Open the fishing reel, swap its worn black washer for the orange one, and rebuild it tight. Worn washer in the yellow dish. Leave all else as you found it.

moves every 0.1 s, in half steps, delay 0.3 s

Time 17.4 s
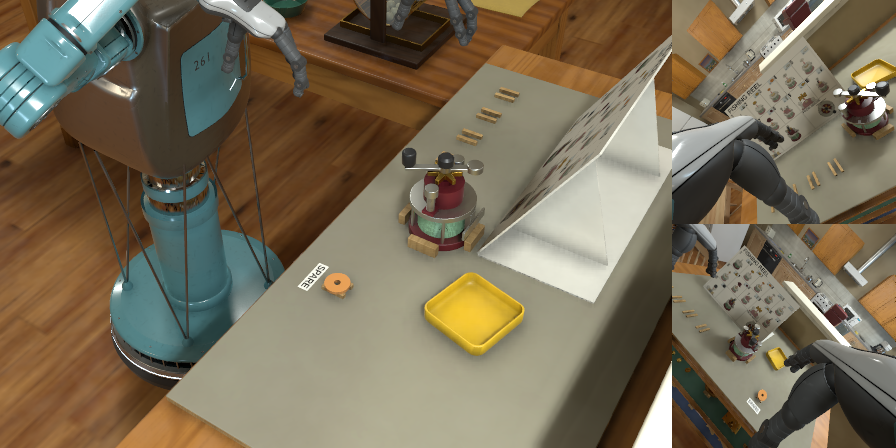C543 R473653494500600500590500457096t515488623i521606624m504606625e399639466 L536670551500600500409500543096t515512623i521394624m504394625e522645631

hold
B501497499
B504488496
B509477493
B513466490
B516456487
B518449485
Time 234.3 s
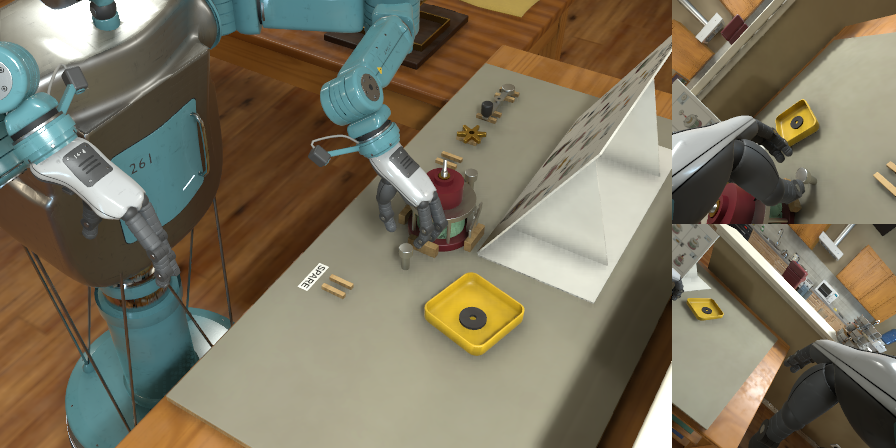C543 R442653408500600500584500445096t515488623i521606624m504606625e363643398 L523709472500600500417500555034t516477624i524429625m507428625e520664558

Lt500502500
Lt500501500
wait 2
L498512502t500496500i500505500m500504500
L498524502
L500534500t500496500i500505500
L500538500t500496500i500505500m500504500
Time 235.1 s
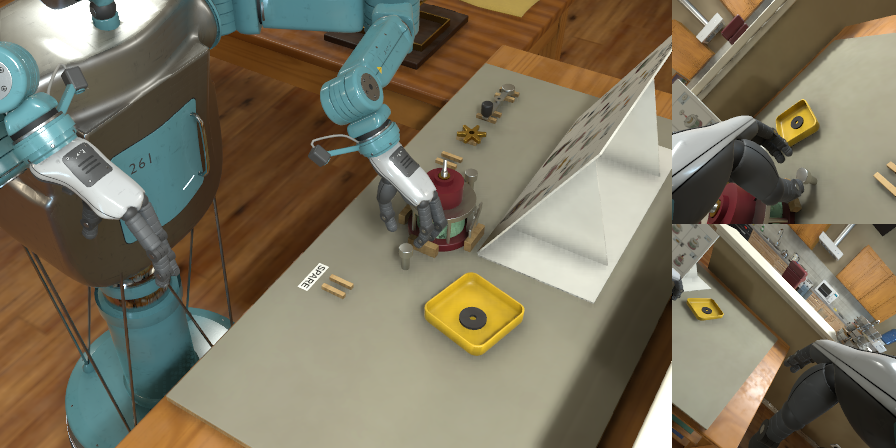C543 R442653408500600500584500445096t515488623i521606624m504606625e363643398 L523709472500600500416500555035t515478624i524429625m507428625e520664558

L500530500i500505500m500504500
L500518500t500496500i500505500m500504500
Lt500496500i500506500m500504500
Lt500496500i500506500m500504501
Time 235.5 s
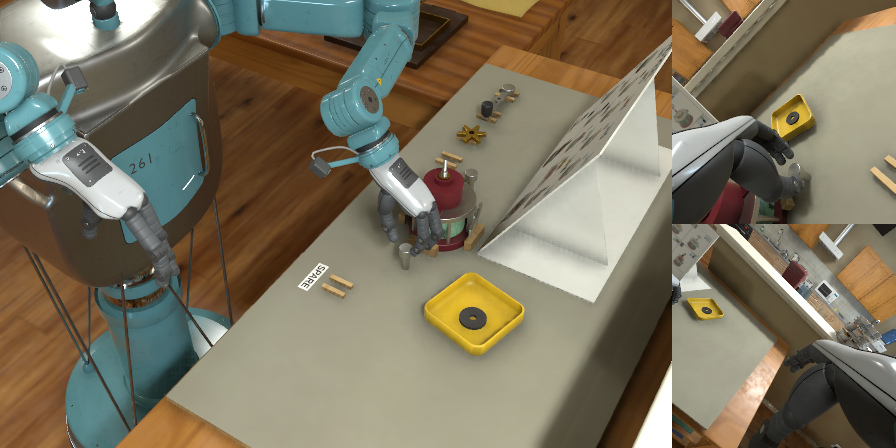C543 R442653408500600500584500445096t515488623i521606624m504606625e363643398 L523716473500600500417500555023t515473624i524435626m507434625e520668558

Lt500501500i500501499m500504500
Li500500499m500505500
Lt500494499i499504499m500501499
Lt501488497i499507499m500502499
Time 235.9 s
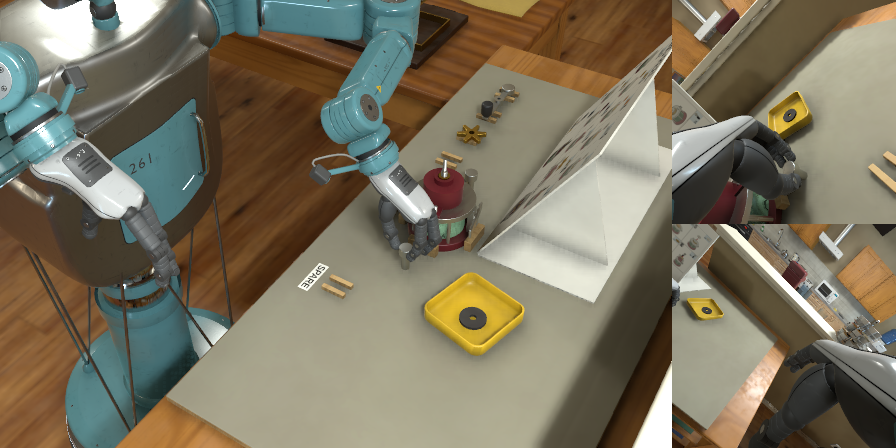C543 R442653408500600500584500445096t515488623i521606624m504606625e363643398 L523718473500600500416500555017t515471625i524440626m507438626e520669558

Lt501490498i499505499m500500499
Lt501490497i499506498m499503498
hold
L500496500
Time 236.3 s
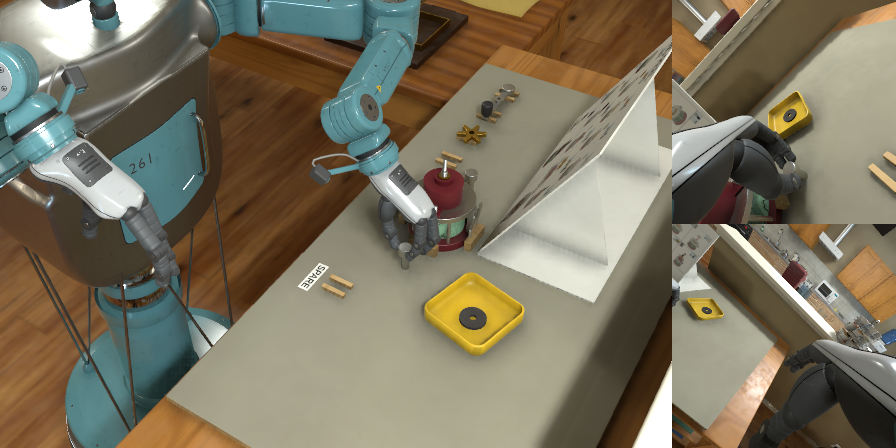C543 R442653408500600500584500445096t515488623i521606624m504606625e363643398 L523718473500600500417500555015t515470624i524441626m507439625e520669558

L500490500t501491498m500503499
L500482500
L500476500
L500460500
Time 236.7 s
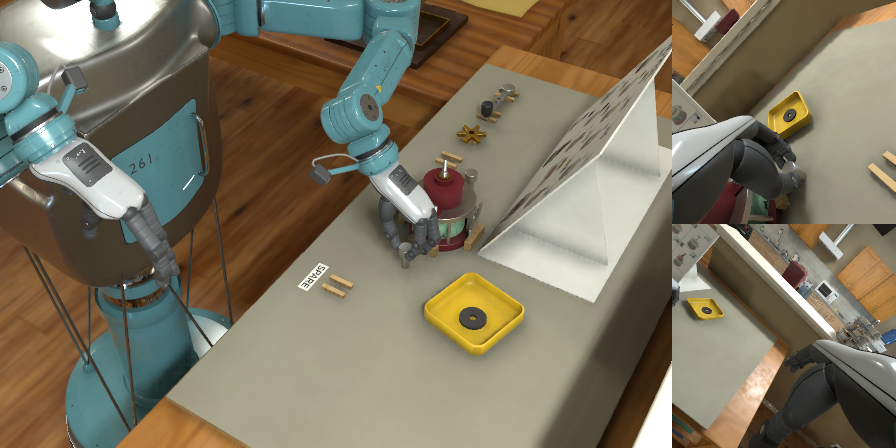C543 R442653408500600500584500445096t515488623i521606624m504606625e363643398 L523717473500600500417500555014t515470624i524441626m506439625e520668558

L500444500502496500500e499464494
L502430502502470500500e495454475
L505428505500442500500e490454456
L513430512500424500500e484456450
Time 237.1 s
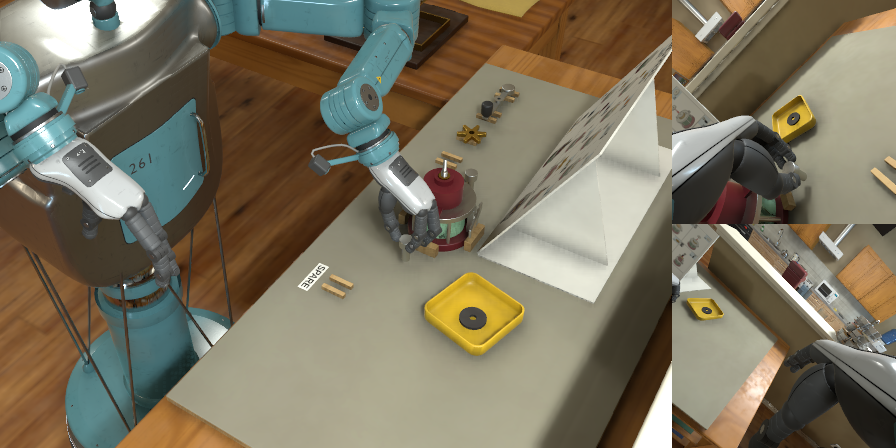C543 R442653408500600500584500445096t515488623i521606624m504606625e363643398 L523711473500600500416500555015t515470624i524441626m506439625e520664558

L523436521502420500500t502489497i498508498m500504499e480442453
L536460535502418500500t502488496i498508497e479428473
L545486544500420498500t502487496i498509497m500505498e480428485
L543504542500428498500e479440487
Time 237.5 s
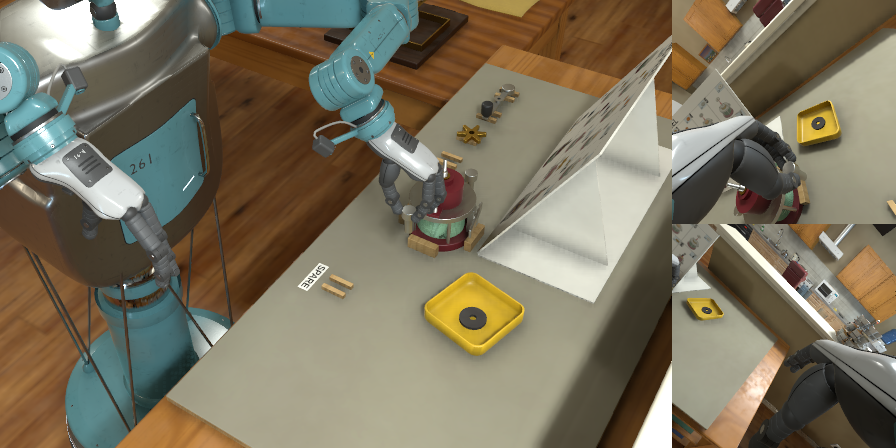C543 R442653408500600500584500445096t515488623i521606624m504606625e363643398 L525696474499600500401499515015t515470624i524441626m506439625e517653549

L532516532500440500500e482460482
L516512516500464500500e488478486
L505506505
Lt501491498i499507498m500502499
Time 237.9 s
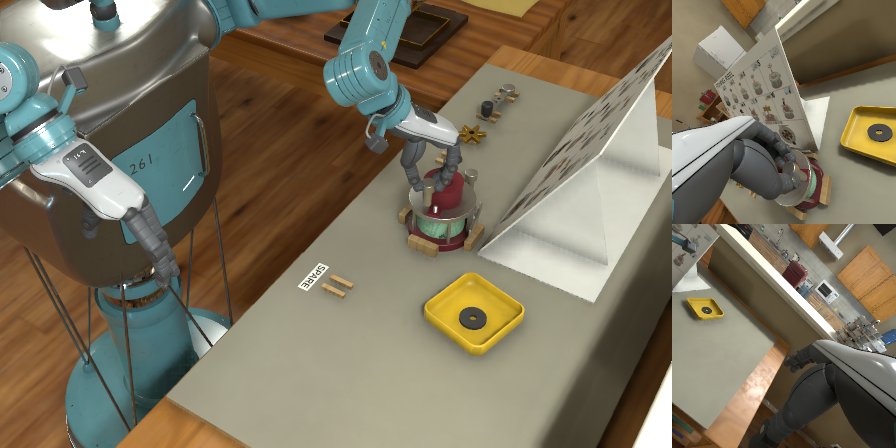C543 R442653408500600500584500445096t515488623i521606624m504606625e363643398 L533694483500600500408500461014t515469624i524441626m506439625e513641546

hold
hold
Lt502491498
hold
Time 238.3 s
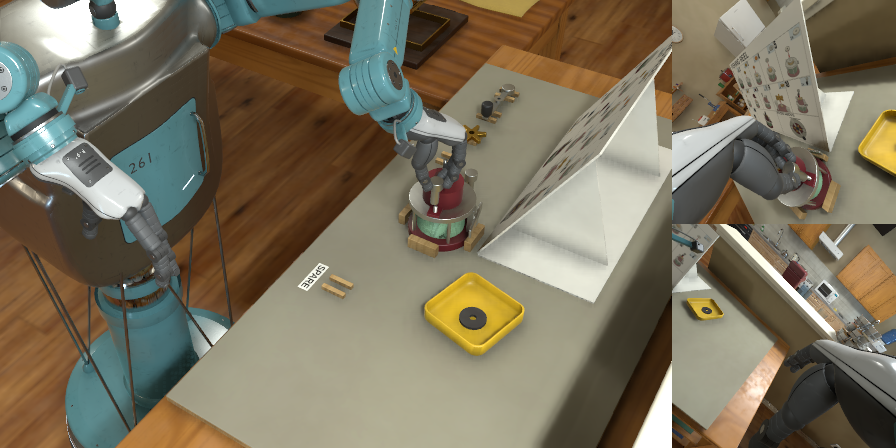C543 R442653408500600500584500445096t515488623i521606624m504606625e363643398 L534695484500600500412499452014t515470624i524441626m506439625e513640545

hold
L500502500
L502506500t502490497m500503499e500498498
L502510500i498508497e495492495
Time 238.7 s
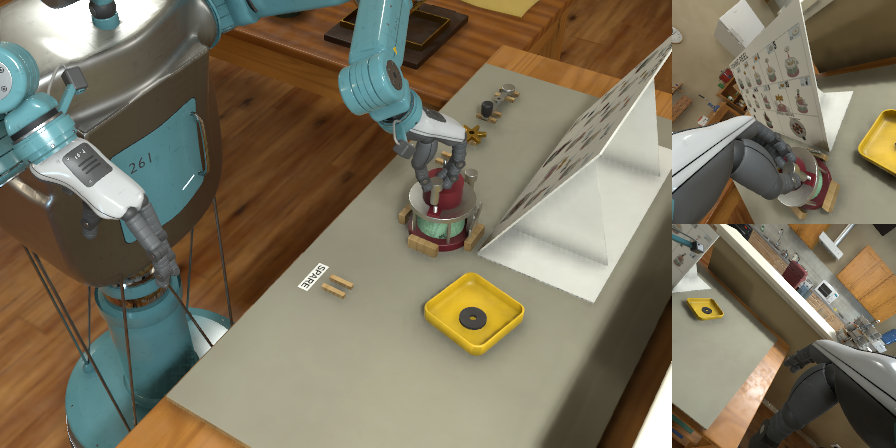C543 R442653408500600500584500445096t515488623i521606624m504606625e363643398 L534695484500600500412500452015t515470624i524442626m506439625e513640545

L502510500t502489497e496492498
L500508500e497494496
L500508500
L500510500
